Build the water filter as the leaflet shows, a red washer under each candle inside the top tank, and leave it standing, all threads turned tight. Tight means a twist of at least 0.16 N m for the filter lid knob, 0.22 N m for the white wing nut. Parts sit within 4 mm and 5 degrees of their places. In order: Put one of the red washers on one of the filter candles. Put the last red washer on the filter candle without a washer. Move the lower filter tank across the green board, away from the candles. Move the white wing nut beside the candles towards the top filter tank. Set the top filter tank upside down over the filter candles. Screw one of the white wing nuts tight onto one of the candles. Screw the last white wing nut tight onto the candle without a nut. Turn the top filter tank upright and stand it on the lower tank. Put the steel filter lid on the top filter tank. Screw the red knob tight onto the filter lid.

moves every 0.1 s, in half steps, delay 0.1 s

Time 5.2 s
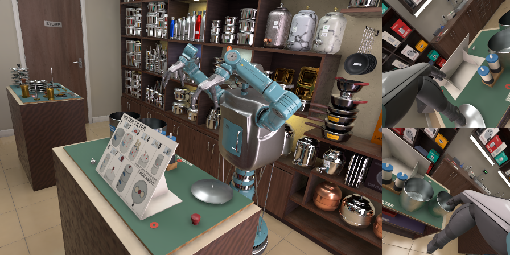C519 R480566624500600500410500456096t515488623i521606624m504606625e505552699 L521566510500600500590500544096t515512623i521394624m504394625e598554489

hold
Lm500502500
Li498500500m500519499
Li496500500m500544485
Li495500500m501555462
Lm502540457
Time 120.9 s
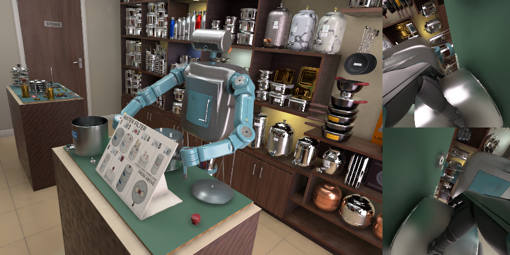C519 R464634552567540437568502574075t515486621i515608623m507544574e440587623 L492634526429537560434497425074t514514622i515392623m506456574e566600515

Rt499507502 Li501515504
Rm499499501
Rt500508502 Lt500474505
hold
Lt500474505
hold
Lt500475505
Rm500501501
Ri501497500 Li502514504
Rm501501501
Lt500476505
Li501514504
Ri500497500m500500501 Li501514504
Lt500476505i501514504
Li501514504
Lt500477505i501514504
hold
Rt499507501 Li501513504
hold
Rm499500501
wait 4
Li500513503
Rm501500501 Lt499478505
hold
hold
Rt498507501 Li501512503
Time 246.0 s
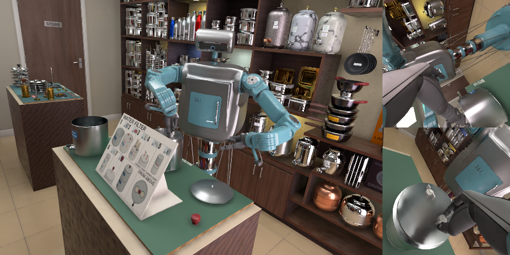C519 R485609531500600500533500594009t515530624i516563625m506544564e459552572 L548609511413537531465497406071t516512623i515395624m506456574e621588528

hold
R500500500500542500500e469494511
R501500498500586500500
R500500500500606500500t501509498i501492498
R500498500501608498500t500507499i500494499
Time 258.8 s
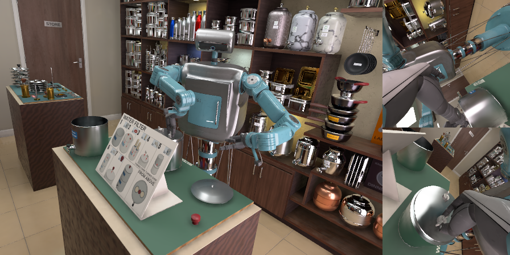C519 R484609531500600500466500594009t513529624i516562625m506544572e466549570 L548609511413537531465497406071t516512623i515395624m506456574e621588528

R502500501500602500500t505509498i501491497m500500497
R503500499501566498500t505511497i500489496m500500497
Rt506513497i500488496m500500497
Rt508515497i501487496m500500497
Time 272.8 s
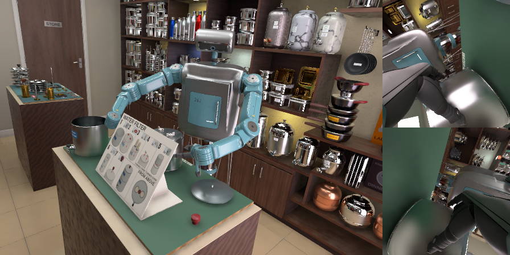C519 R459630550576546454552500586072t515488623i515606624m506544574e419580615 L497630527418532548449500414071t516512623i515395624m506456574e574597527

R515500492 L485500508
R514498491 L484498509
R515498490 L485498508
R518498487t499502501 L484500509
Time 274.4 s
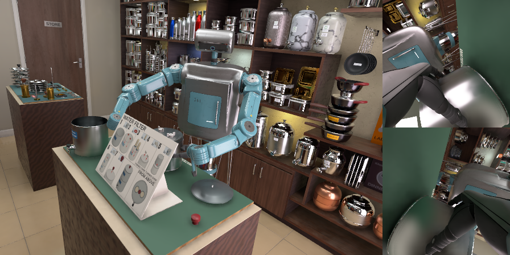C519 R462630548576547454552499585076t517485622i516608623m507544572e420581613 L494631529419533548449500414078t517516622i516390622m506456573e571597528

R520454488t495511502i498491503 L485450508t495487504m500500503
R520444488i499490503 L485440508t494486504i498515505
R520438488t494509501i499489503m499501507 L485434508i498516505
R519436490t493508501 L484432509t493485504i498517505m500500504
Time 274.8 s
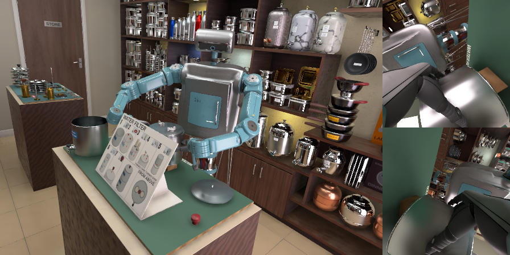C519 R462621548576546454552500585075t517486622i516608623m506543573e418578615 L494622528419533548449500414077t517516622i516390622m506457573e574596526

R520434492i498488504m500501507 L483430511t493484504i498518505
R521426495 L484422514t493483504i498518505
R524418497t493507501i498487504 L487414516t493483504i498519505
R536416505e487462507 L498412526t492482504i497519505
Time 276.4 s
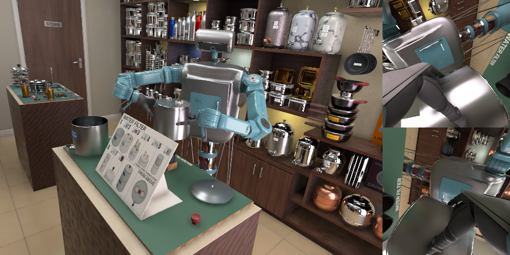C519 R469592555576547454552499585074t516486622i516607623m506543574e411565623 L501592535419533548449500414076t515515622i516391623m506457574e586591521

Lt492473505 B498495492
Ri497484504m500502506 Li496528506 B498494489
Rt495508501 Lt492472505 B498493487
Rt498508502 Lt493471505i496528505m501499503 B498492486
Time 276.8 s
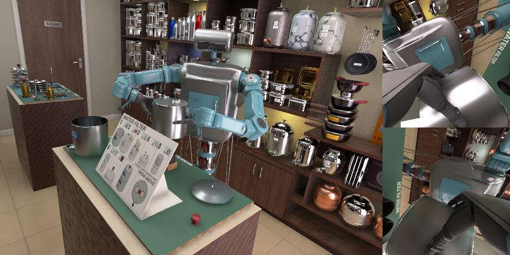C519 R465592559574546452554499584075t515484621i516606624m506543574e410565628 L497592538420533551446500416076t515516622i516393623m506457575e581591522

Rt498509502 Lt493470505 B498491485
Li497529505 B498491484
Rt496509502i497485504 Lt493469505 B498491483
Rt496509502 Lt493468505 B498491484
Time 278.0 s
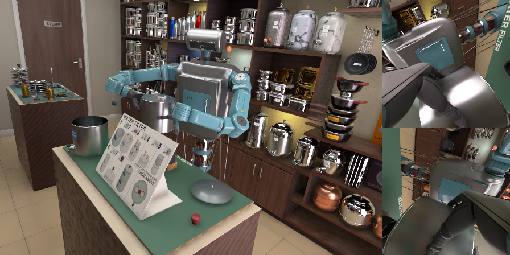C519 R450592576569546444563499577076t516483620i515605624m507543574e404566651 L479592551428533560436500423076t515516622i515393623m506456575e560591525

Rm499502506 Lt493463505 B500499498
Rt497510503 B500498497
Li498534505 B499496493
Ri498488502m499502506 B498494490
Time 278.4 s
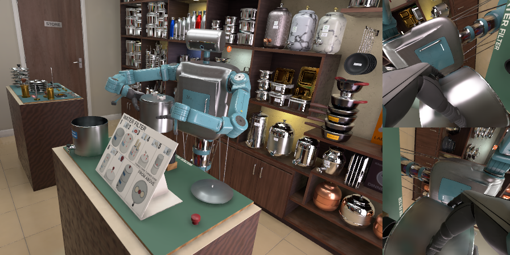C519 R449592577568546444564499577076t516483619i515604624m506543574e403566653 L477593552428533561435500424076t515516622i515393623m506456574e559591525

Ri498489502 Lm500500501 B498493487
Li499535505 B498492485
Ri498490502 B498491485
B498491485
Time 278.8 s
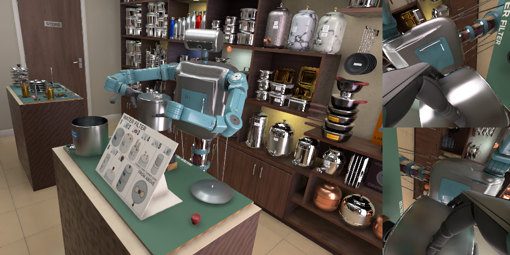C519 R445592584566546441567499574076t516483620i515604624m506543574e402566660 L472592557431533564432500426076t515516622i515393623m506456574e553591527

Ri497491501 B498492485
Ri497492501 Lm500501501 B498493486
Ri497493501 B498494489
Ri497494501 B499495492
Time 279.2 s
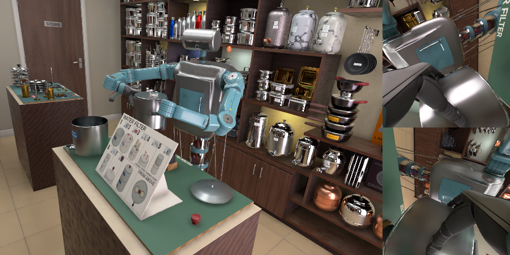C519 R440592590563546438570499571076t516483620i515604624m506543574e401566669 L466592563433533567429500429076t515516622i515393623m506456575e546591529

Lm501500501 B499497495
Ri497495500
Rt496511503i497496500m500501505 B500499498
Ri497497500 B500498496
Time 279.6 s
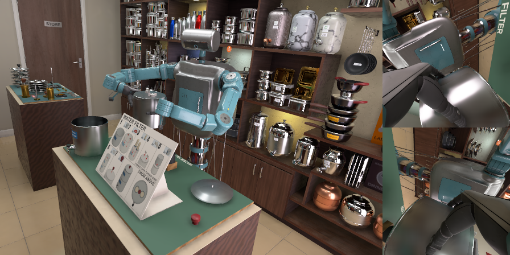C519 R439592593562546437571499570076t516483620i515604624m506543574e401566673 L465592565434533568428500430076t515516622i515393623m507456575e543591530

Ri497497500 Lt492463505 B500496493
Rt497511503i498498499 B500494491
Lm499500500 B501493489
Ri498499499 B500492487
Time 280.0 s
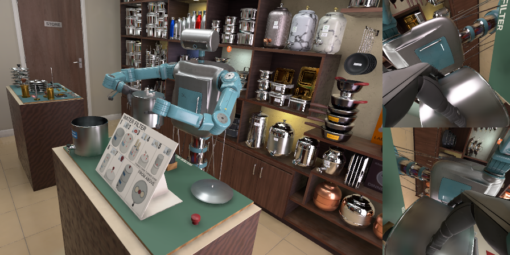C519 R437592596561546435573500568076t517483620i515605624m506543574e400565677 L462592568436533569427500432076t515516622i515393623m507456575e540591531

Rt498511503 B500491485
Rt500511504i497500499 B500491484
Rt496511503 Lm500501500 B500491484
Ri497500499 B500490484
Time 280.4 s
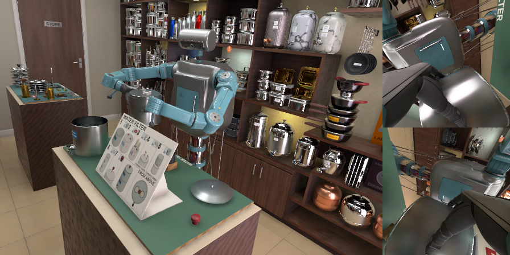C519 R432591603557546432576500564076t518484620i515606623m506544574e399565685 L455593573439533572424501435076t515516622i515393623m506456574e532591533

Ri498501499 B500490484
Ri498501499m500500504 B500491484
B500492486
Ri499501499 Lm500500501 B500493488
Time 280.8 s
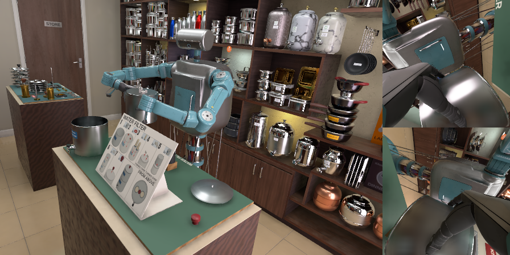C519 R427591610554546429580500560076t517484620i514607623m506544574e398565694 L449593580443533575421501439076t516516622i515393623m506457574e523591536

Ri499501499 Lt491462505 B500494490
Rt500510503 B501495492
Rt496511503i499501499 Lm500499501 B501496494
Rm500499505 B500498496
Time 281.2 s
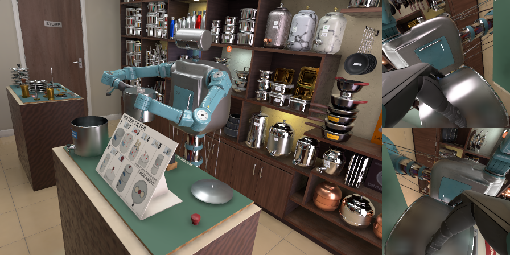C519 R424591615551546428582500558077t517484620i514607623m506543573e398565700 L445593584445533576419501441076t516516622i515393623m506457574e518591538

Ri499502498
Ri500502498 B500499498
Rt498511503 Lt490462504 B500497494
Rt496511503 B500494491
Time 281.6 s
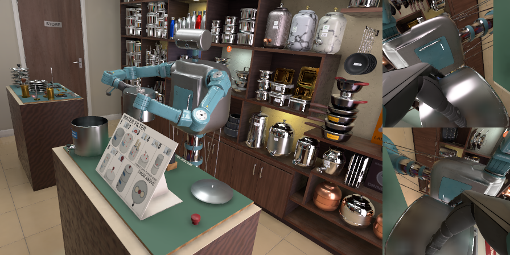C519 R423591616551546427582500557077t517483620i515607623m506543573e398566702 L444593585445533577419501442076t515516622i515393623m506456574e517591538

Rm500500506 Lt490461504 B500492488
B500492486
Rt500511504 B500491485
Rt496512504i500502499 Lt490462504 B500491484
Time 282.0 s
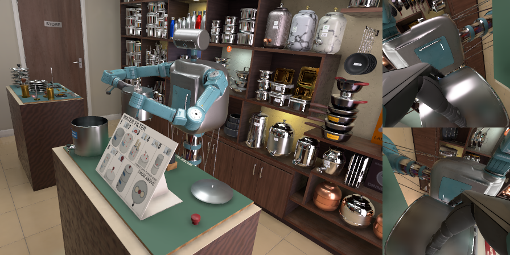C519 R420591622548546425585500553077t517483620i515608623m507543573e398566709 L440593591448533579417501445076t515515622i515393623m506456574e511591541

B500491485
Rm499500507 Lt489463504 B500492486
Rt498512503 B500492487
Lt489464504 B500494489
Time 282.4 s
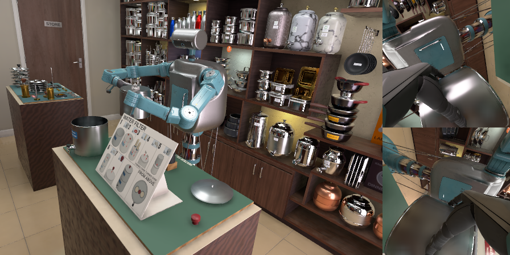C519 R416591630544546423587500549077t517483621i515608623m506543573e399566717 L434593597452533581414501449076t515515622i515393623m506456574e503591544

Rt496512503i500502499 B500496493
Lt489465504 B500498496
Rt497511503
Rt496511503i500502499 Lt488466504
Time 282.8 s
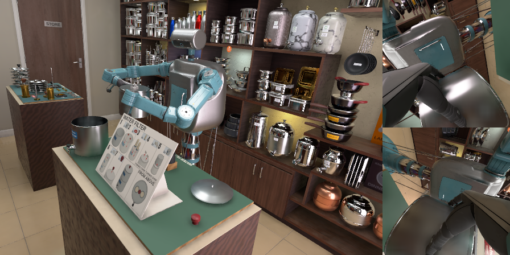C519 R415591633542546422588500548077t517483620i515608623m506543573e399566722 L432593600453533582413501450076t515516622i515393623m506456574e500591546

Rt498510503 Lm500500502
Rt496511503
Rt497511503 Lt488467504
Rt501510503m500501507
Rt498510503 Lt488468504
Rt496511503
Lt488469504
Li498535505
Rt498510503
R513488484497498505500t496511503 L491480520502502510500t488470504
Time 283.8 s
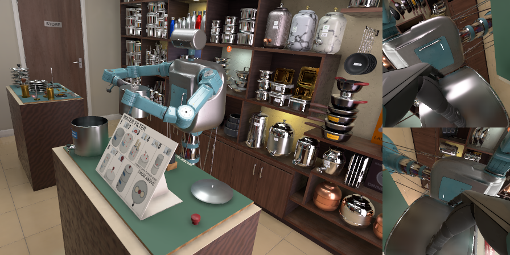C519 R415591633542546422588500548077t516483620i515608623m506543573e399566722 L433593600453533582413501450076t515516622i515393623m506457574e500591546

R515476485489498512500t497511503 L494468520500502518500
R520466488483498518500t501510503 L499458522498502529500t488470505
R524462490479496523500t498510503 L503454524496502537500t488470505
R524464493475496525500t496511503 L503456524496504541500t489470505
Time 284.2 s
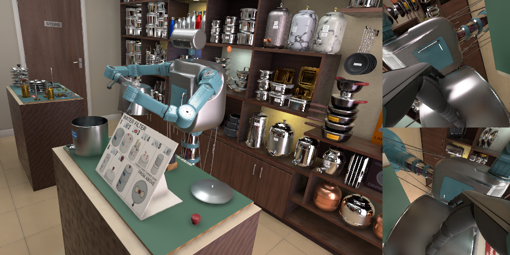C519 R416586634539542418587513547077t517483620i516608623m506543574e400564725 L433587601450528582413488451077t514517621i515394624m506456575e500590545

R524470493473496526500 L503462524496506541500m500500499
R523476492473494526500t496511503 L501468523496506541500t491469506
R521478491474494527500t498510503i499501499 L501470523496508541500
R520480488475494525500t496511503i499501499 L500472521496510541500t494468506
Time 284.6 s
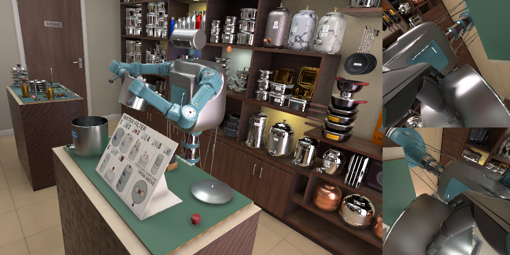C519 R418580635533531411581538544078t517483620i516608623m506543575e402562732 L435581602446518583419463455077t511517620i514394623m506456575e503590543

R518484487475492525500t495511503m499501505 L497474519495510540500t495467506
R516486486474492527500 L495478518495510540500t496467506i500534505
R514486482474492527500i498500499 L494480515495512540500t498466506
R513486480476490528500i498500499m500500504 L493482512493512539500i501534505
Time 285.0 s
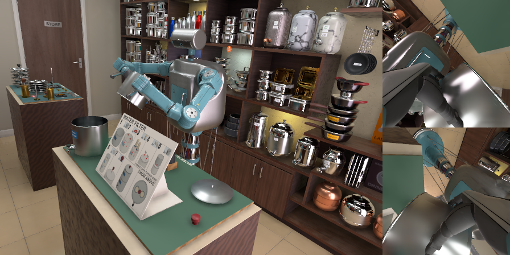C519 R419577635531520407571560537078t517483620i516609623m505543575e404561737 L436577602448507585430440462076t509516621i514393623m506456575e505590543

R511488479476490528500 L493482510493512539500t501466506
R509488478477490526500i497499499m500500503 L489484508492514536500t502466506
R509490475479488527500m501500502 L487486507492514536500t503466506
R505490473478488529500 L486486506491514538500t503467506
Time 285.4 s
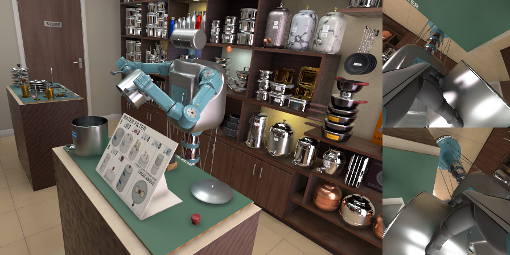C519 R419575633533510406555578528078t517483620i516609622m506544576e405561739 L436574600455499589445421472075t510515621i514393623m506456575e505590543

R503490472478488529500i497498500 L485488503489514537500t504468506
R502492471480488530500t500510503m500500501e491496484 L481488501490516536500t505468506i502536506
R500492470481488531500t497511503i498496500 L479488500488516535500t505469506
R497492467481488531500t498511503i498495501m500499500 L479488498488516535500t505469506
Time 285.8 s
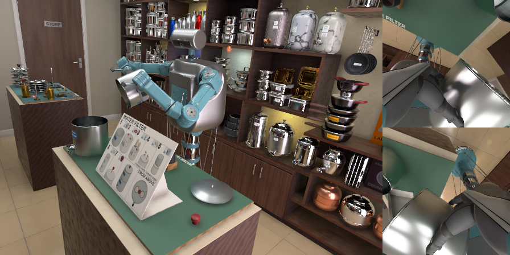C519 R418573631538504408535592518079t517483620i515611621m507544576e405561739 L434573597465496594465408483074t511514622i514392623m506456575e503589543

R497492467481488531500 L477488497488516535500t505470506
R495494466481488531500i499494501 L475488496488516535500t506470506
R492494464483488532500t498511504i500493502 L473488495487516534500t507470506i502537506
R490494463485488533500t500511504m499500500 L472490492487516534500
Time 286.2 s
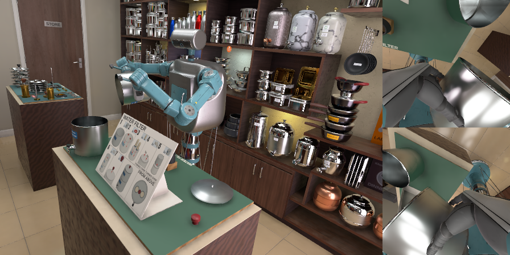C519 R415573626545500411513599507079t514483619i513611621m507543575e404562737 L431572593476498597487401495074t512513622i514393623m506456575e501587543

R488494462485488533500t499512504i501492503 L472490492487516534500t508471505e483476498
R487494461485488533500i501491503m500501499 L471490491485514533500i502538505e485472494
R485494460485490533500i502490503m500501499 L469490490485514533500t509471505e482474500
R484494458486490535500 L467490489485516533500i503537505
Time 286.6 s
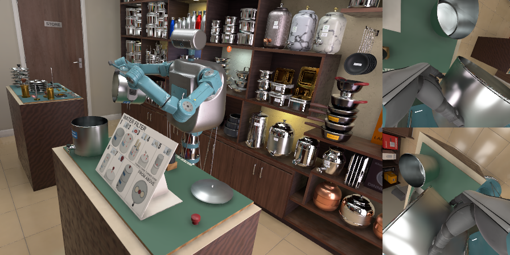C519 R410573621552502414490599496080t511482619i513611621m506543575e402563733 L426572588486505599511401507073t512513622i514393623m506456575e498582542

R481494458486490535500t504513505i503489504 L467490489485516533500t510471505
R482496457487490534500t502513505 L465492488484516530500i503538505
R481494456486492535500t504513505i504488504 L465492486484514530500t510472505
R479494455487492536500t502514505i504487505 L463492485481514531500t511473505
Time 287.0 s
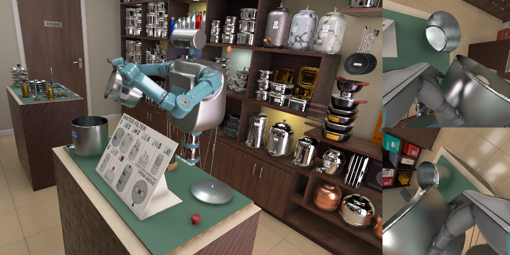C519 R405573615556507418467594486080t509482619i513611621m506544574e401564728 L419572581495516599533407517073t513512623i515393623m506456575e495578542

R477494454487492536500t503514505 L462494487481514531500t511474505
R475494453487492536500t502514505i504486505 L460494486481514531500t512474505
R473496452489492537500i505486505 L461494484481514528500t512475505
R474496450489492537500t502514505i505486505 L459494483481514528500i502537505
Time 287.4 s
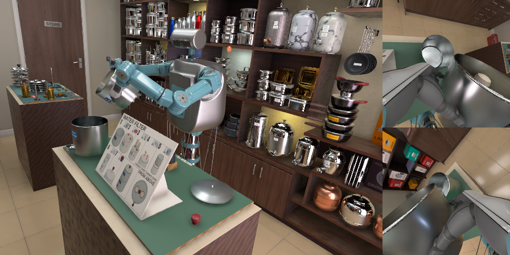C519 R398574608558516420446581477080t508482619i513610621m506544574e399565722 L412572574499531595555420526073t513513623i515394623m506456575e491573543

R474494450489492537500i505486505 L459496483480514530500t513476505
R474494450489494537500t503515505i506486505 L459496483480512530500
R473494449488494539500 L458496482481512528500t513476505
R473496449488494539500i506485505 L456498481479512527500t513476505i503534504
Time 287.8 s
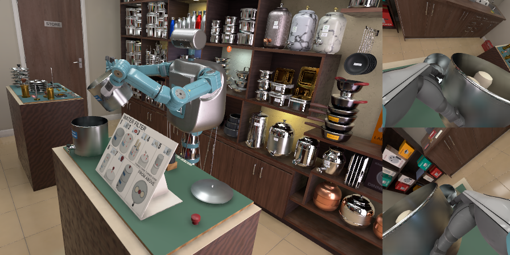C519 R390575600556527422429564471080t506482619i514609622m506544574e398565715 L404573567498546589572439533073t513514622i514396624m506456575e488569544

R471496448490494540500i506485505 L455498483478510529500t514477505
R471496448490494540500t505512504 L457500484478510529500i504533504
R473496449490496540500t507512503i505484505 L457500484478510529500t514477505i504532504
R473500449490496540500t509511503i506484505 L458502485477508526500t514477505i504531504
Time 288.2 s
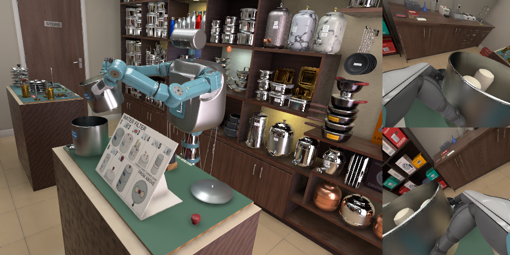C519 R381576593550538422416541465079t506483620i515610622m506544574e397565708 L395574558492560579584462537072t514514622i514397625m506456575e486565545

R474500450490496540500t508511503 L457504486477506526500i504530504
R476502451491496538500i505483505 L459506487478506529500i504529504
R480504453493496539500t505510503i505483505 L462508491478506529500
R488508459493498535500 L470510497481504524500i505527504
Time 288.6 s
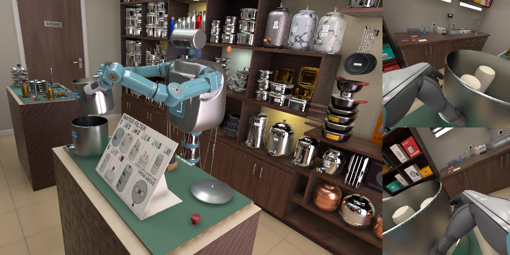C519 R373579585540547422409516463078t507483620i516610622m506544574e397566702 L387577551481571568591487539072t515514622i514398625m506456575e484565546

R495510468493498526500t508509502i505482505 L478512504486502518500t513477505i505526504
R504504475494498515500t512510503 L484508512493502510500i505522504
Rt513511504i504483505 Li505520503
Rt514512505 Li505518503
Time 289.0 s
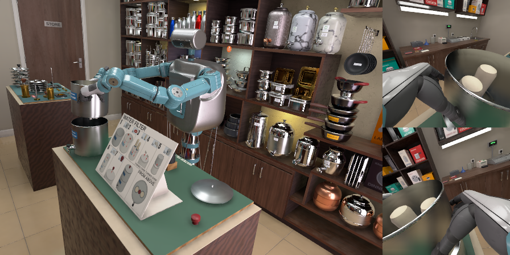C519 R369582582533552421407502463079t505483619i516609622m506544574e398568698 L383580548474575560592500540069t515513623i515402626m506456575e485567546

Rt515513505 Li505517503
Rt516514505 Li504515503
Rt517513504i503483504 Li504514503
Rt518513504 Li504514503
Rt518512504 Li504513503
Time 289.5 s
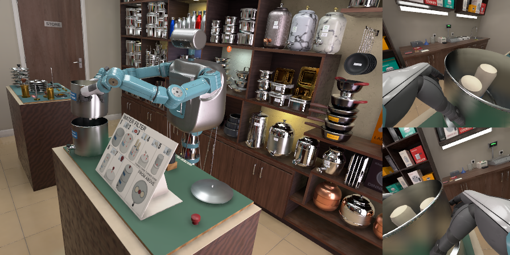C519 R369582582533552421407501462078t507483620i517608623m506544574e398568699 L384580547475576560592500539068t515512623i516400626m506456575e485567546

R512496477499500497500t519512503 L489502517504502500500t514480504i504512503
R511504472502502492500t520512503i502483504 L484512509509504496500i504511503
R509512471503502490500t520512503 L482520508510504494500t514481504i504510502
R510516473503502490500t520511502 L482524513509504496500i504509502
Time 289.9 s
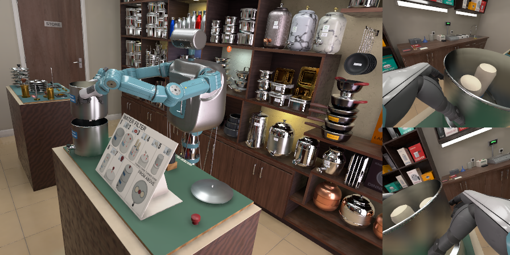C519 R368584581534553422407504463079t511482620i517608623m506544574e398568697 L383583546478574563593495537068t515511623i516399625m506456575e482565548

R512518477501502494500t520511502 L484524517i504509503
R513520480t520511502i501484504 L489524521t514482504i504507502
R515516481t518511503i501484504 L489518521
R517512482 L490512519t516484503i505507502
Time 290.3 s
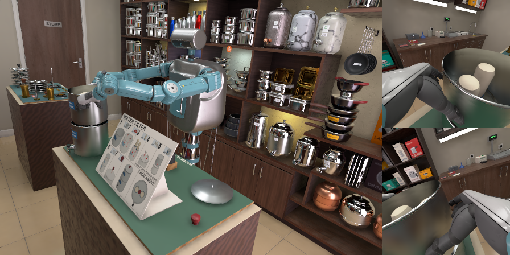C519 R367590580534553423407507464081t515479618i515606624m506544574e398570695 L382589545481573565593492536068t513510624i515398625m506456575e479563551

R517506482t517514504i503487503 L490508519i505506502
R517506482t515516505i504489503 L490508519t517485504i504505502
R517506482t517517506i504490503 L490508519t517485503i504505502
R519508481t512518506i504491502 L490510519t517486503i503505502
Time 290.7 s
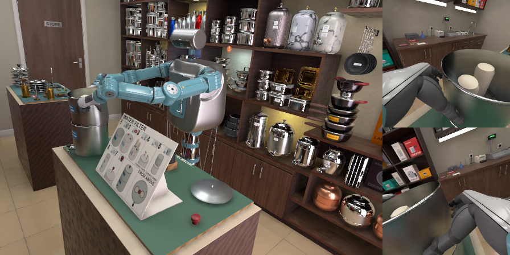C519 R367593580534553422407507464083t518476617i514604624m506544574e399572695 L382592545481573566593492535068t514510624i516397625m506456575e479565552

R519512481t512518506i504492502 L489514521
R519516481t509519507 L487516520t516487503i503505502
Rt505520507i503493502 L487514520i503505502
Ri502493502 Lt516487503
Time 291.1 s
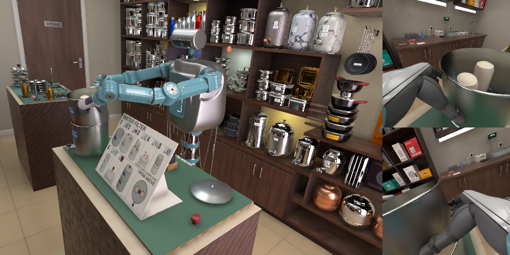C519 R367595580535552422407507464083t525477618i516606624m506544574e399573695 L382594545481573566593493535070t516511623i517395624m506456575e479565552

R518510480t501521507 Li502506502
Rt499521507 Lt515488503
Rt498521507i502492502
R518506480t498522507 L489502521t514489503
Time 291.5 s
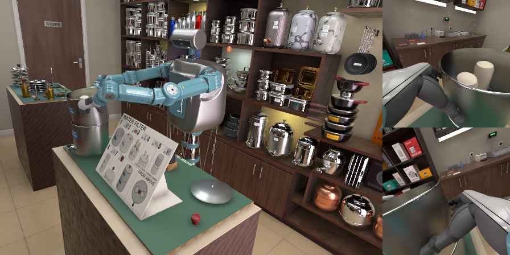C519 R367595580535552422407508464083t524478619i516607623m506544574e399573695 L382594545481573566593493535070t516511623i516395624m506456575e479566552

R518502480i501493502 L489498521t514489502i501505501
R515496481 L489492521t514490502
R515494481 L489488521
R512490482499502506500i503491503 L490484519501498503500t517491502
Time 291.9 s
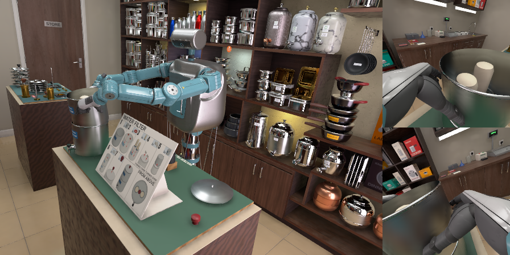C519 R368594580536552423408509463081t519480620i514609622m506544574e399572695 L382593545481573565593493536070t514511623i515395624m506456575e479566552

R512484482496502507500t501519505i504490503 L491478520500500504500
R512480482494502508500t502518505 L492472519499500506500t520491502
R511474483494502508500i506490503 L494470520497500505500
R511472483492500507500t506515504i506489504 L494472520497500505500i504503501
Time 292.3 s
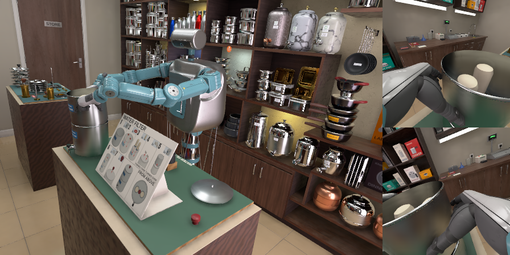C519 R368592580534552422407506464080t512482621i513610622m506544574e399572695 L381590545478574563593497536071t514512623i514396624m506456575e480567550

R513472484491500509500i507489504e498494495 L494472520499500506500
R513478484t508514504i507488504 L493478521500500504500i504503501
Rt508513503i507488504
Rt508512503 Li504502500
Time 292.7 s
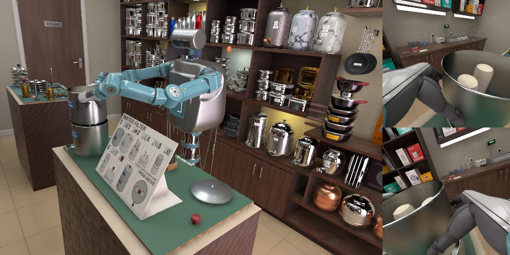C519 R368589580532552420407502464079t512483621i514610622m506544574e398571696 L381587545475575561593501536071t515512623i515396624m506456575e482567549

R513490484i506487504 Li504501500
Ri506486505 Li504501500
Lt517490502i504500500
Rt508510502i506485505 Lt515489503i504501500
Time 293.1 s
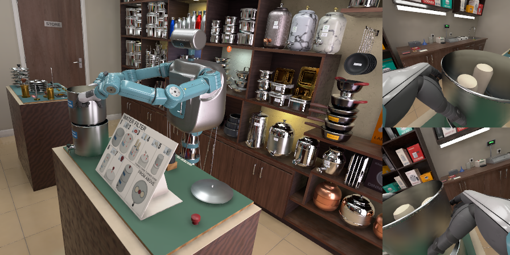C519 R368589580531552420406502465078t512484621i515611622m506544574e398571696 L381587545475575561593501536073t517513623i515394623m506456575e482567549

Ri506484505 Lt514489503i504501500
Ri505484505 Lt513489503i504501500
Rt508509502i505483505 Lt512488503i504501500
hold
Rt508508502i505483505 Lt511489503i504501500
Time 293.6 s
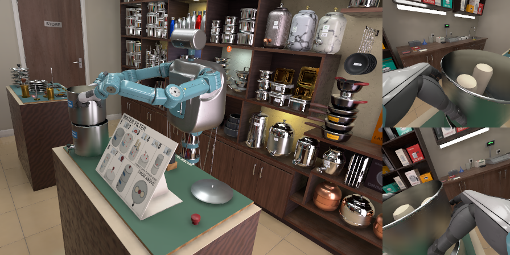C519 R367589580530552420406502465079t512483621i516610622m506544574e398571696 L381587545475575561593501537073t517513623i515393623m506456575e482567549

Rt508509502i504482505 Lt511489503
Li505501500
Ri504482505 Lt511488503
Ri504482505 Lt511488503i505500500
Rt508510503i504481506 Lt510489503
Ri504481505
Rt508511503 Li505501500
